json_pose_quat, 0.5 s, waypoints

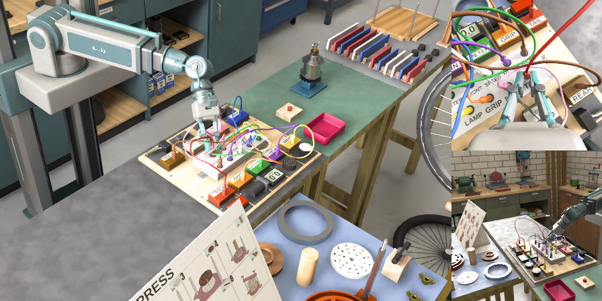R 634 88 64, 57 -35 -75, -50 -87 2, 11. Camera 1369 -743 960, -49 60 -63, 75 66 5
{"arm": {"position": [0.634, 0.088, 0.064], "rotation": [0.103, 0.904, -0.236, 0.342], "gripper": 0.011}}

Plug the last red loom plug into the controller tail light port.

{"arm": {"position": [0.634, 0.088, 0.066], "rotation": [0.103, 0.904, -0.236, 0.341], "gripper": 0.026}}
